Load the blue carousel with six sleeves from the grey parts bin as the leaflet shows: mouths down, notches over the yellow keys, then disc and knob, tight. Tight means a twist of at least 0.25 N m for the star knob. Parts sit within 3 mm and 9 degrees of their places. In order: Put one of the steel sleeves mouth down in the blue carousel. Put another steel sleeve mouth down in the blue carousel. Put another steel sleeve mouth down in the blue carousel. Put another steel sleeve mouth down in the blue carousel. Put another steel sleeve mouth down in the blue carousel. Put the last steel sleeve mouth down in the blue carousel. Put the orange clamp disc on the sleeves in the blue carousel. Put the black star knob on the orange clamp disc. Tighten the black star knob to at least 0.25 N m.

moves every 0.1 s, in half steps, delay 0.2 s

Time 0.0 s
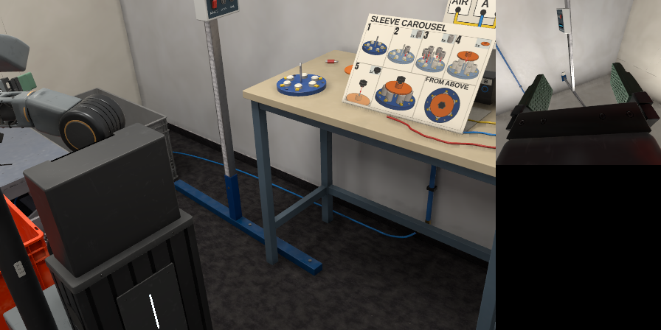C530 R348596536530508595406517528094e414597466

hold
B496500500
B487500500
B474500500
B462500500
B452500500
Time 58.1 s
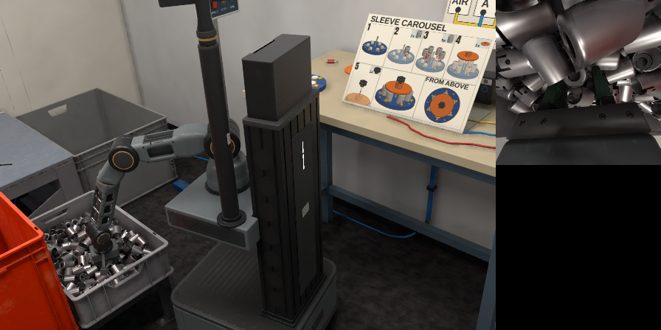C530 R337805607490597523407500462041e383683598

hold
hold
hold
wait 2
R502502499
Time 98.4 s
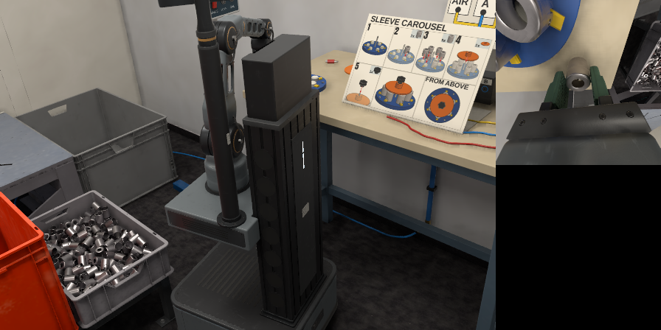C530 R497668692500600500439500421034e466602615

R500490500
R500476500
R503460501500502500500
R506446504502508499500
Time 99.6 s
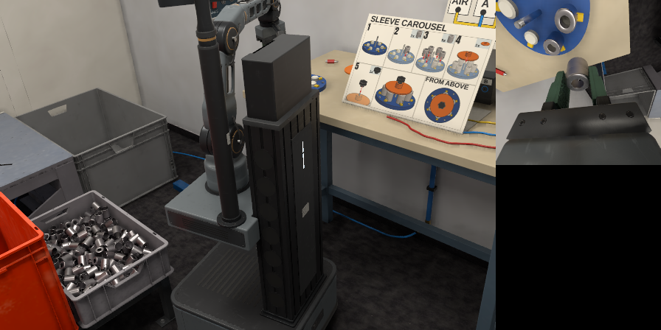C530 R509642694505599511411510456033e468602614

R568516521495554509500
R563530521491548508500
R557540517491542508500
R549550514491538508500
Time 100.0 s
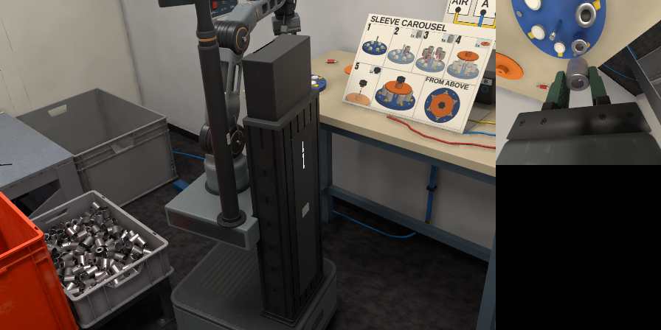C530 R524640698505600508400505498033e476605624

R534552509493526505500
R519552505496514502500
R507544501
R500536500
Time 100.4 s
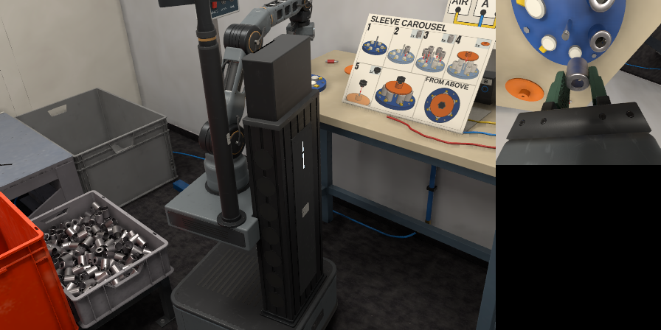C530 R534650701500600501403500525033e484611633

R500524500
R500510500500500500500
hold
hold
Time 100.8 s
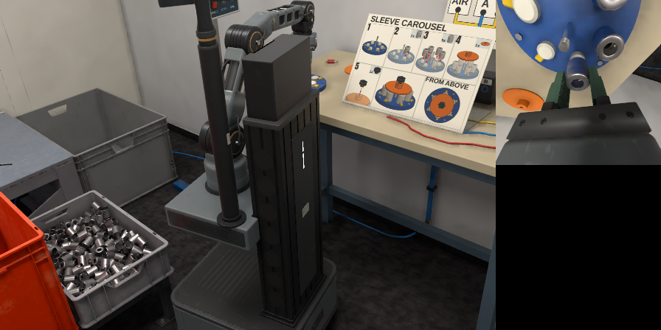C530 R535658701500600500404500527033e485611633

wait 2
R500504500500502500500
R500510500
R500514500500502500500
R500514500
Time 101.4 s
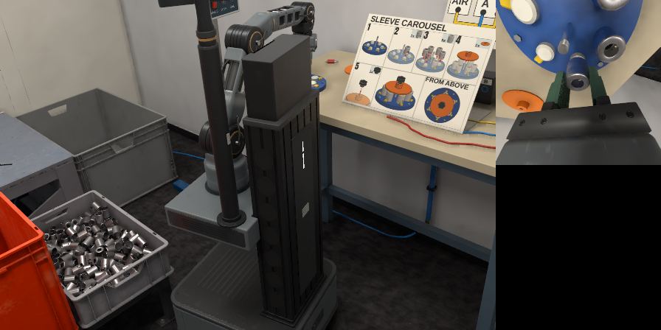C530 R535659701500600500404500528033e485611633

R500514500
R500514500
R500510500
R500506500
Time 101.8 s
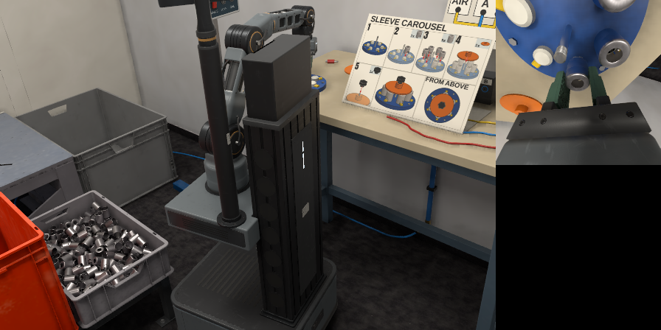C530 R536663701500600500404500529033e485611633

R500504500
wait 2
R500502500500500500510
R500502500500500500508
hold
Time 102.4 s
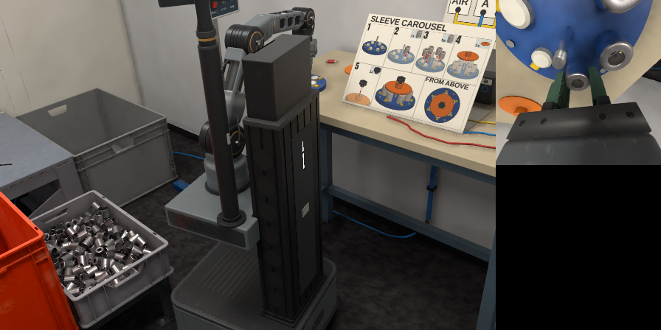C530 R536664701500600500404500529033e485611633

hold
R500490500
R500474500
R500460500
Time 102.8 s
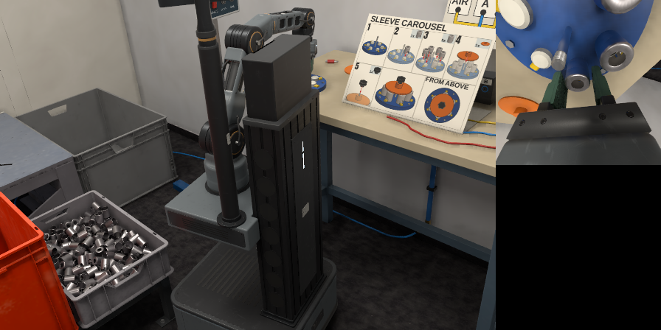C530 R536664701500600500404500529041e485611633

R498450501500498500500
R482448503500492500500
R456450510500480500500
R430462515499466498500
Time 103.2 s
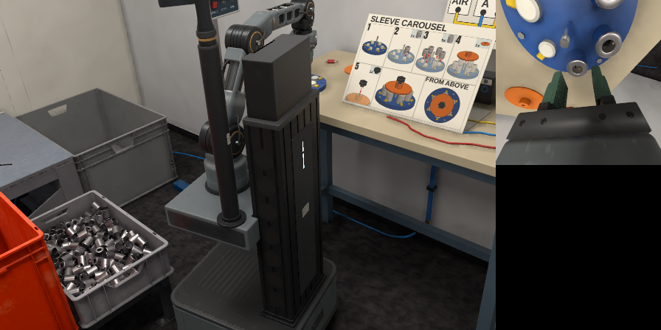C530 R535654701500600500404500527041e485611633

R409484515501454497500
R393504513501446497500
R381518507501442497500
R379530502501440497500
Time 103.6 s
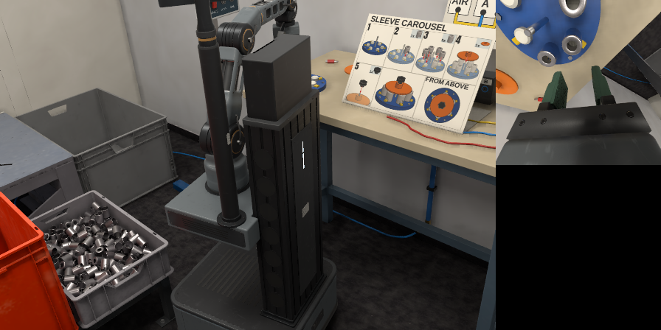C530 R518648704502600501400502499041e478608631

R383538496501440497500
R384544493499438498500
R386546488499438498500
R387550485499440498500
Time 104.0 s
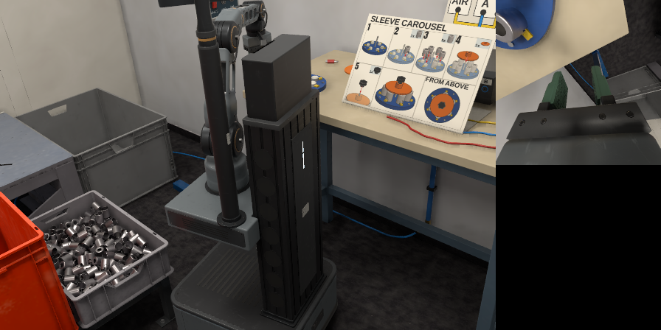C530 R491656705504600502411505454041e468604623

R390554482497440499500
R391558479497438499500
R392556477498440501500
R392558477496440500500
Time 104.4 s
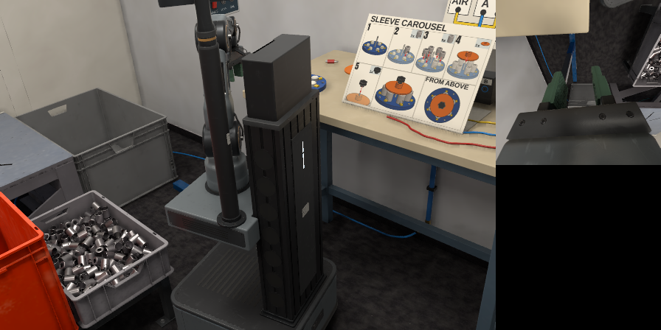C530 R469666702505600503438505422041e462602618

R391560475496438500500
R392560472496438500500
R393560470496440500500
R392562466493442499500
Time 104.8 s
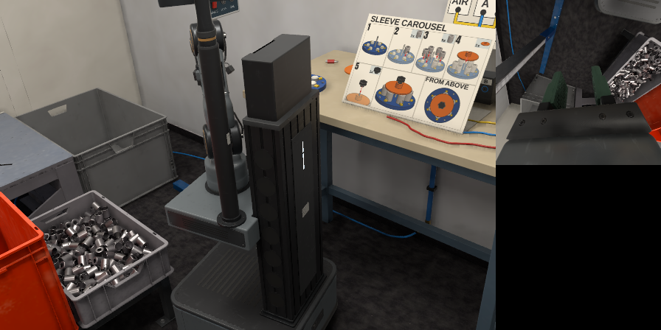C530 R445679697505600502481503402041e458602617

R394564461493442499500
R395564458493442499500
R400564454493444499500
R402566449493444499500
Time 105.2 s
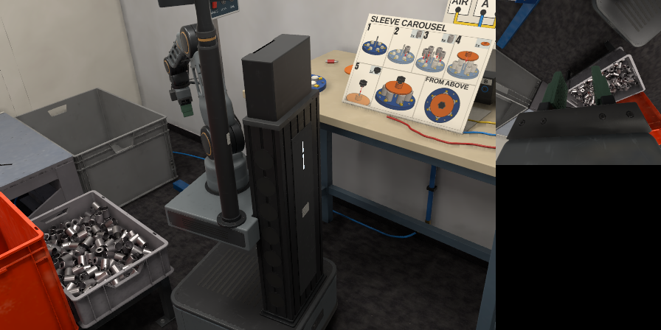C530 R421692689506600500527499404041e451604622

R406566443492446497500
R408568437492446497500
R412568433492448497500
R419568428492448497500
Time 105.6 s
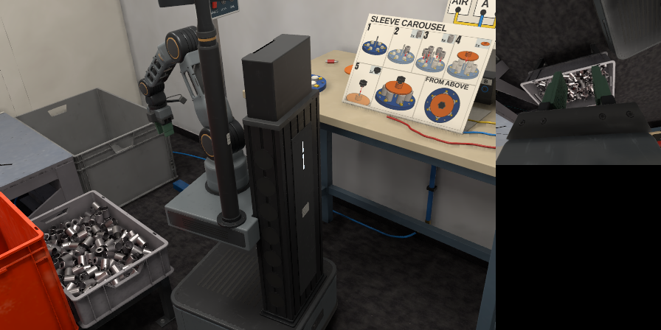C530 R397708676510599498568492427041e439608627

R426570425492450497500
R433572420491452495500
R438574416493452494500
R445576413494452496500
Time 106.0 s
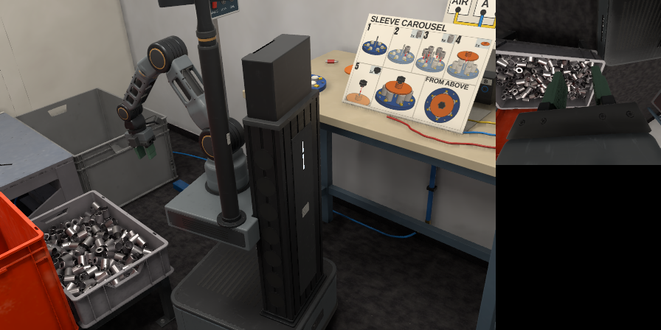C530 R379724660515599497591485460041e424615628

R452578409494452496500
R461578408493454494500
R469580407493456494500
R479582405493456494500
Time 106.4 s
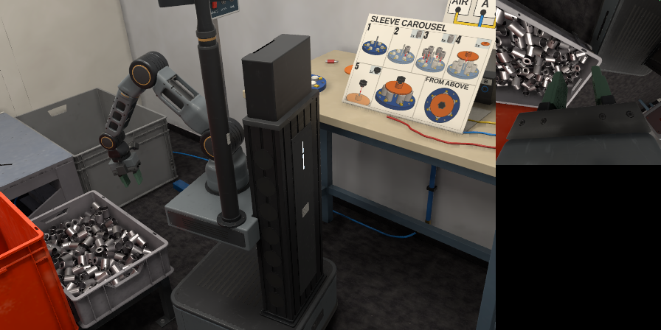C530 R368740640520598499598480497041e409624623

R487586403493456494500
R495586408493458494500
R503588411493458494500
R510588422495462493500
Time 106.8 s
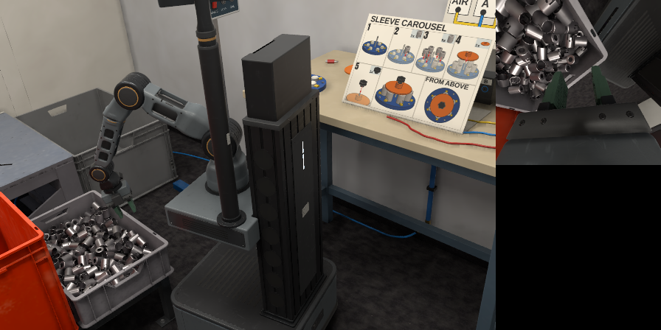C530 R363756622525597502593476527041e396637613

R515584435496468495500
R518576451496474495500
R518568466497480497500
R514558483497488499500
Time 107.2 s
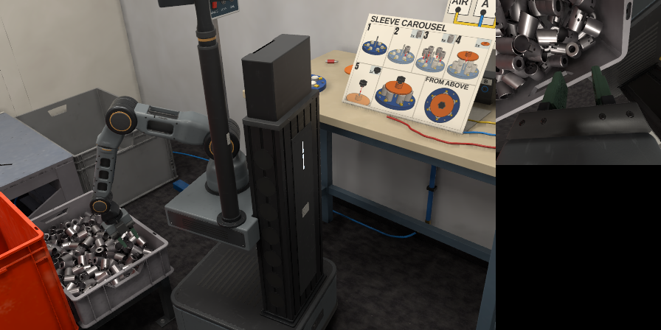C530 R365777603529596507578472556041e387651601

R512548497
R507530501
R503512501
hold
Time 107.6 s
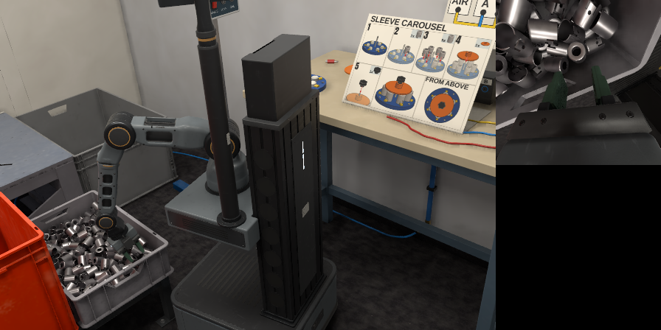C530 R368788599530595508573472562041e384662597

hold
R503512503497500499500
R508524503496500495500
R510528502495500493500
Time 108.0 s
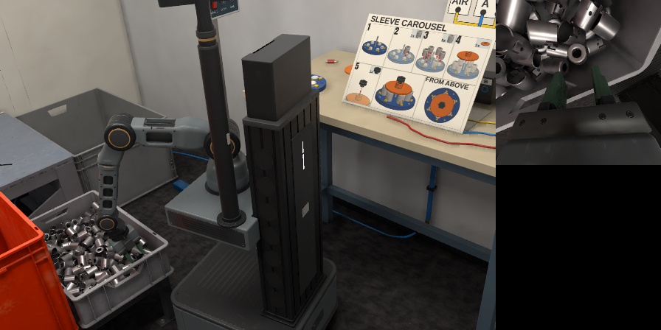C530 R369790600529595507573473562041e384663598

R511530504493502494500
R509532505494502496500
R509532505497500497500
R507530506497500499500
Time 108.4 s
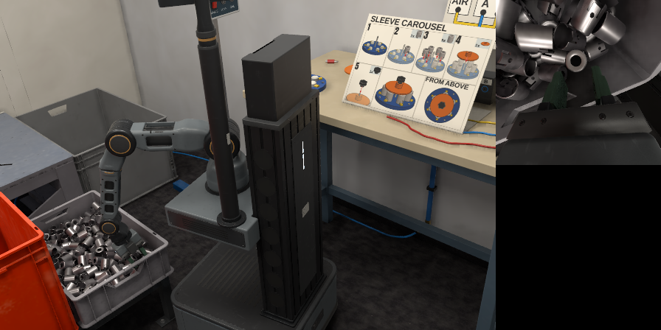C530 R371797601534594503573472563041e383670600

R507526506
R504520505
R503516503
R503512501
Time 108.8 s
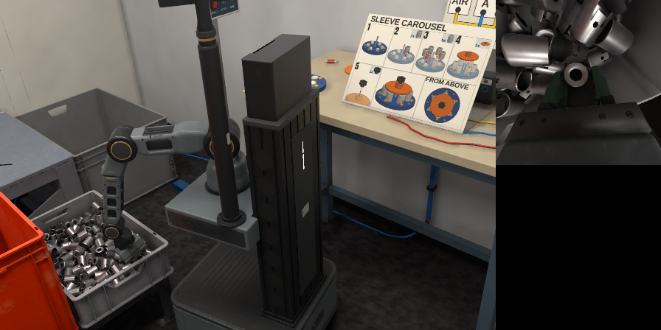C530 R372803602535594501572472563040e382676601

hold
hold
hold
R502506499501500497500
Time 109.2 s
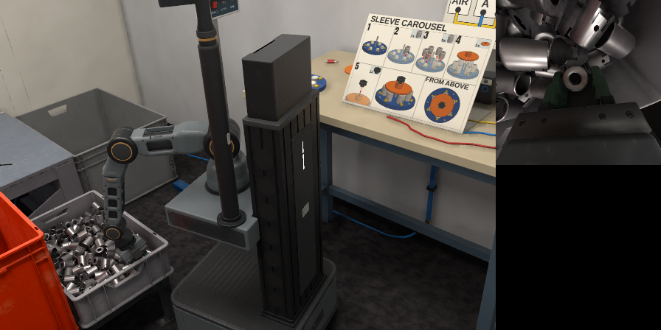C530 R372804602534594501573473563040e382677602

R502506499501500497460
hold
hold
hold
hold
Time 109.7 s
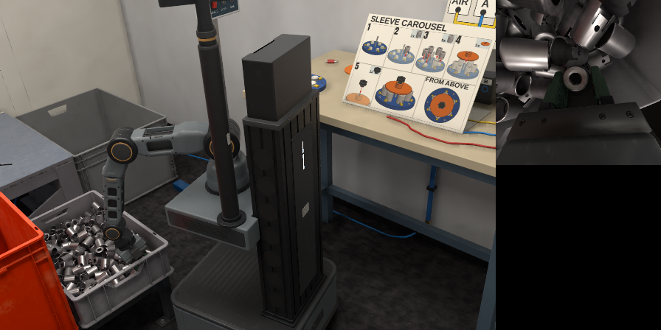C530 R372804602534594501572473563034e382677601

R505504502
R504500500
R502494499
R499482498
R496472495
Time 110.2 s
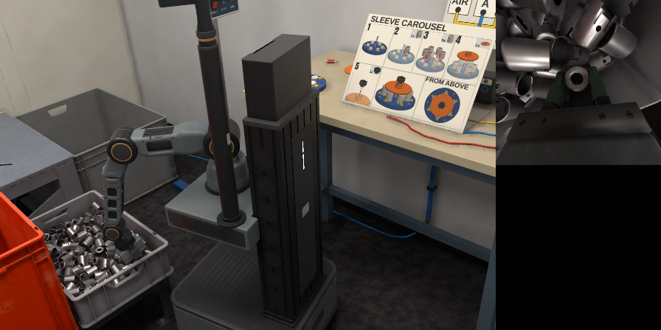C530 R372804602534594501572473563033e382677601

R494466492
R492462492
R492460492
R492462492
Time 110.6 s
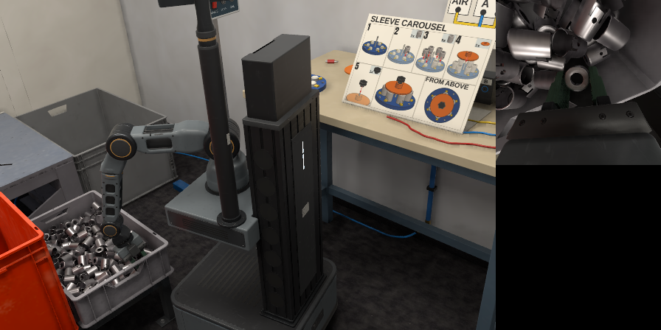C530 R371799601535594502572472563033e383673601

R492464492
R493468494
R494478496
hold
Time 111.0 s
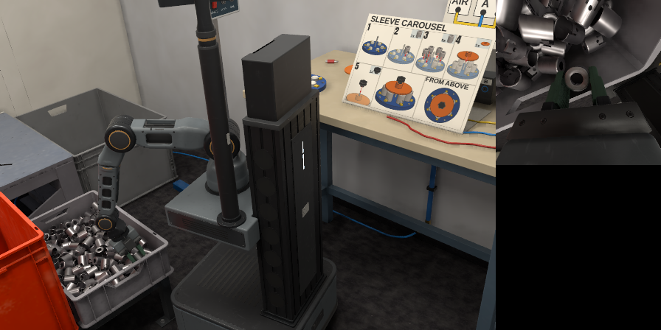C530 R370790599535594502572472563033e384665599

hold
R500500500
hold
R500490500
R500476500
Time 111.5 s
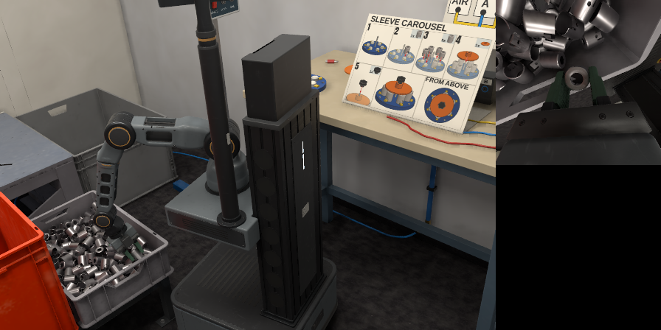C530 R369788599535594502572472563033e384663599

R502460506
R504446514497500499500
R509434527494500496500
R513428540491500495500
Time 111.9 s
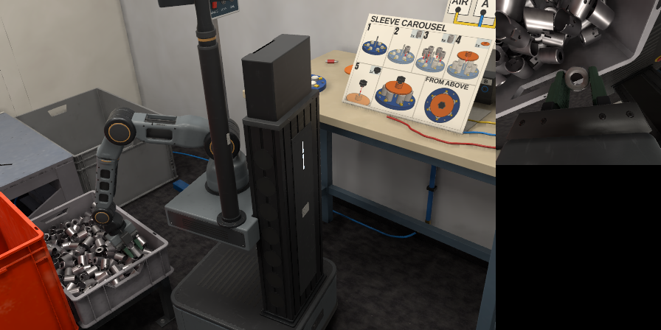C530 R369783599535594502572472563033e385658599

R516422556488500497500
R517416571482500499500
R520414581480500500500
R519416585480500504500
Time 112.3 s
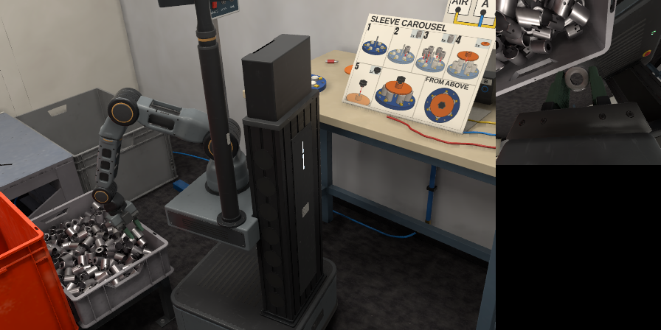C530 R372767608537593495572475565033e391644608

R518418588480500509500
R520418592481500512500
R521422593483500516500
R522424593485500520500
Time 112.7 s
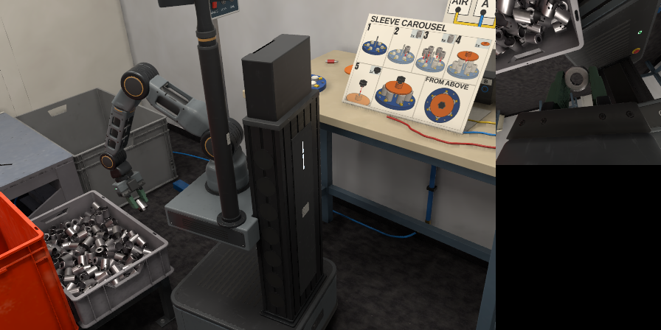C530 R376750624534592482572487568033e403630622

R527426593489502520500
R531428593492502523500
R536428593495502524500
R544428592497502523500
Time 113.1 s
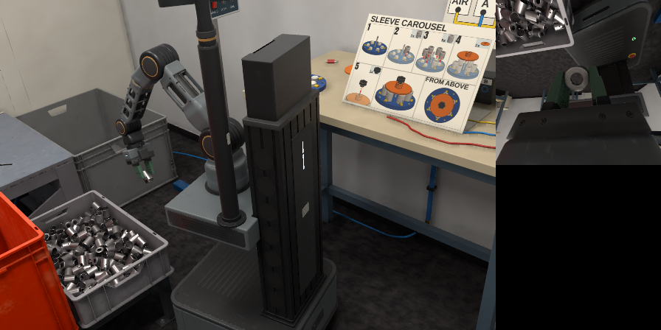C530 R382730647518593469573508568033e418620631

R549430588499502524500
R554432586501502523500
R562434582505502522500
R569434579507504521500
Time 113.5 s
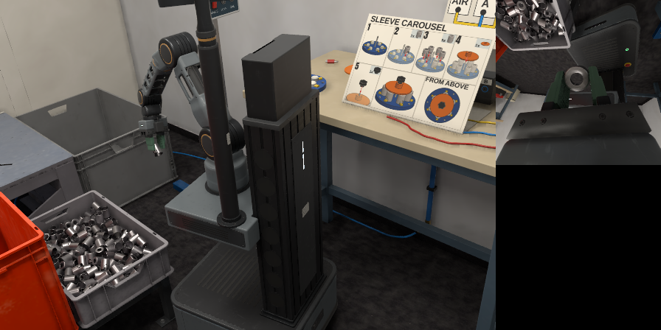C530 R392714668500594466571524566033e434613634

R575434574509504520500
R579436568511504519500
R584438564511504519500
R590440557512504517500
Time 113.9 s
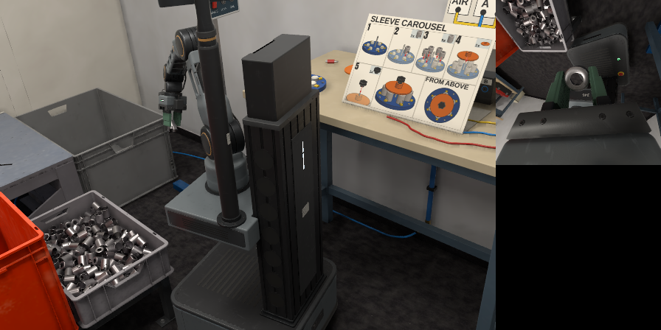C530 R405701683484594470568532566033e446609634

R596442550513504514500
R601442542514504513500
R605444536516506513500
R607444526516506513500
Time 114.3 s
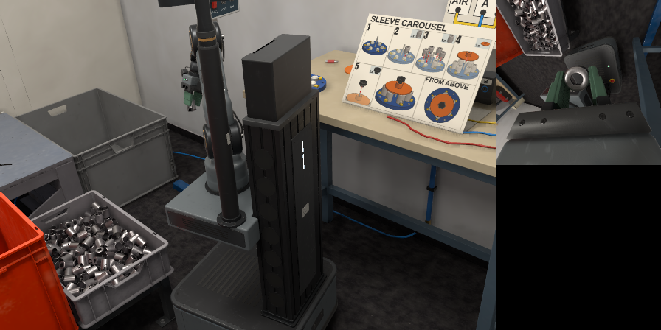C530 R428685698469593481565536567033e456606631

R608446519516506511500
R610448512517506508500
R612450502518504507500
R613452495518506505500
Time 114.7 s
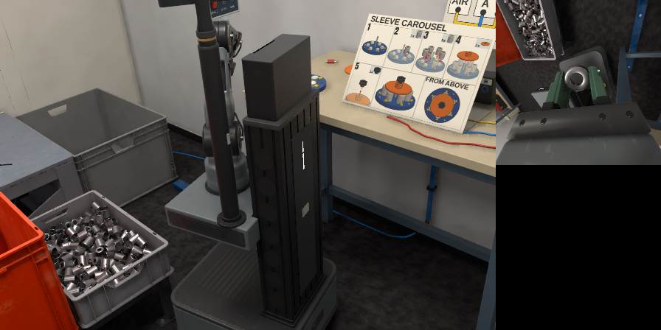C530 R452672704459591494564534569033e464604626

R614454486517506504500
R614454477519506503500
R610456468519506503500
R610460462518506501500
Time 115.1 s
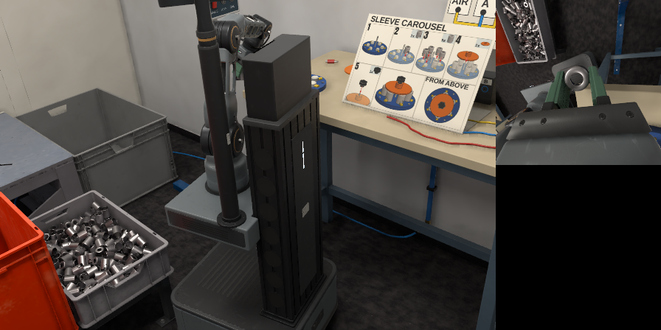C530 R478661702454589508566527570033e469603621

R608464453519506498500
R604466444521506498500
R597470437518508497500
R590480435517508495500
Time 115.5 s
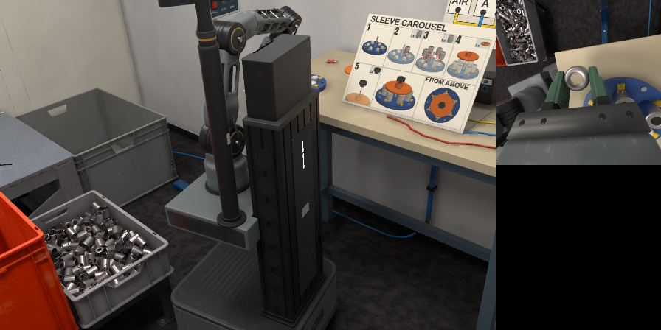C530 R502652693454586524569517571033e472603616

R576494439515506496500
R563512445514504496500
R544530460509504496500
R524542479
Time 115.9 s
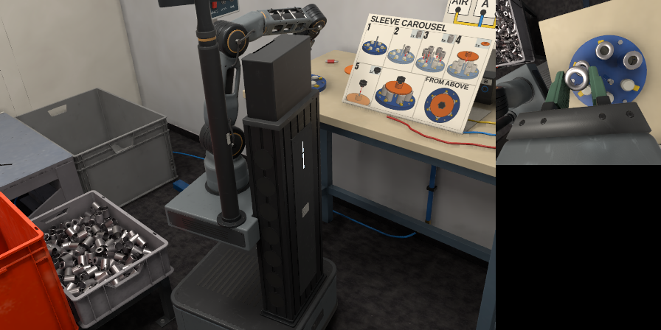C530 R522647679458582538572505569033e474602611

R508546494
R502540499500500500500
R500526500
R500512500
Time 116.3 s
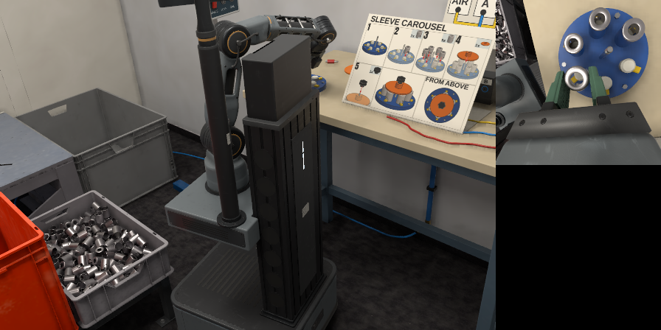C530 R528655673460581543574500568033e476602610

hold
hold
hold
R498504501498500496500
R498510501496500495500
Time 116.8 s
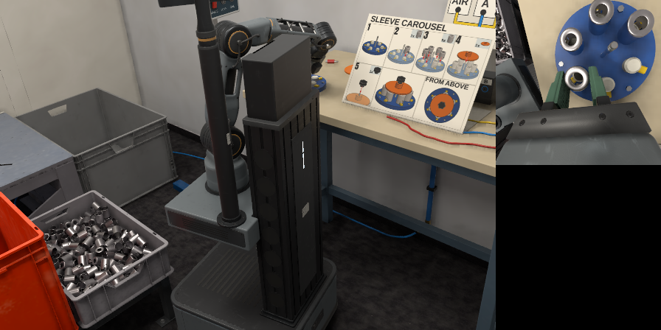C530 R528659673460581543574500568033e476602610

R498512501497500497500
R500514500497500499500
R499516498
R500516500
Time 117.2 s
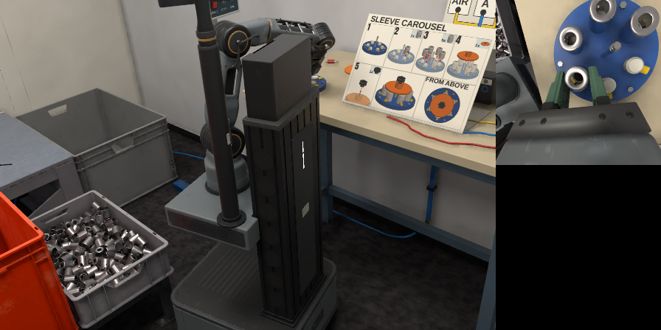C530 R528661673462583541574500568033e476602610

R500512500
R500510500
hold
hold
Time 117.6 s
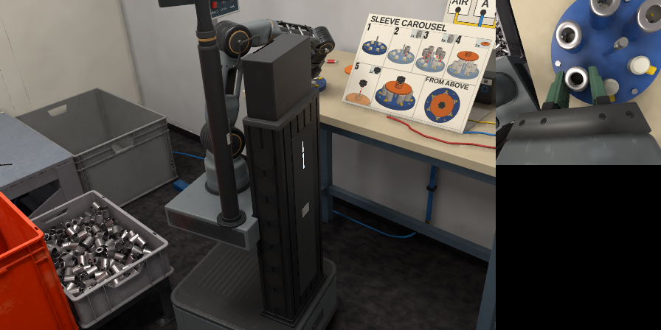C530 R528664673462583541574500568033e476603611

R500504500500500500510
R500504500500500500508
hold
R500500500
R500490500
